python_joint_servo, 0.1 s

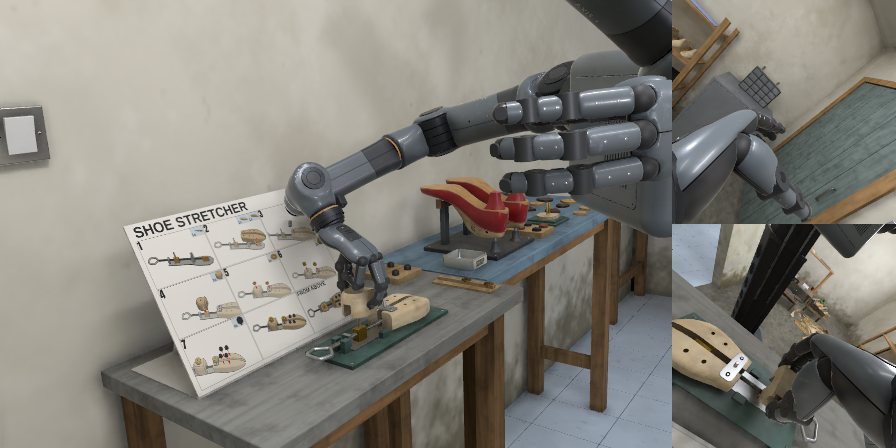R joints 56 59 -68 79 -66 86 65, 481 -179 93, 5 -2 -100, -76 64 -5, 48, tips 17 13 124, 26 78 125, 6 77 125, -14 43 56. L joints 131 20 108 144 -45 -112 -35, 375 424 429, 88 -48 -5, -48 -88 1, 96, tips 17 13 122, 29 -106 123, 6 -107 125, -18 -107 121. Torso joints 691. Base. Camera 532 894 465, -1 -98 -22, -100 3 -6
right.servo_j([0.981, 1.037, -1.195, 1.387, -1.156, 1.505, 1.135])
right.gripper.move(0.048)
right.move_thumb(0.017, 0.013, 0.124)
right.move_index(0.026, 0.078, 0.125)
right.move_middle(0.006, 0.077, 0.125)
right.move_ring(-0.014, 0.043, 0.056)
left.servo_j([2.295, 0.348, 1.880, 2.509, -0.791, -1.950, -0.617])
left.gripper.move(0.096)
left.move_thumb(0.017, 0.013, 0.122)
left.move_index(0.029, -0.106, 0.123)
left.move_middle(0.006, -0.107, 0.125)
left.move_ring(-0.018, -0.107, 0.121)
torso.move(0.691)
base.move(0.000, 0.000, 0.000)

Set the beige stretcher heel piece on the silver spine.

right.servo_j([0.974, 1.034, -1.198, 1.384, -1.160, 1.498, 1.130])
right.gripper.move(0.034)
right.move_thumb(0.020, 0.043, 0.118)
right.move_index(0.025, 0.063, 0.122)
right.move_middle(0.006, 0.062, 0.121)
right.move_ring(-0.013, 0.043, 0.056)
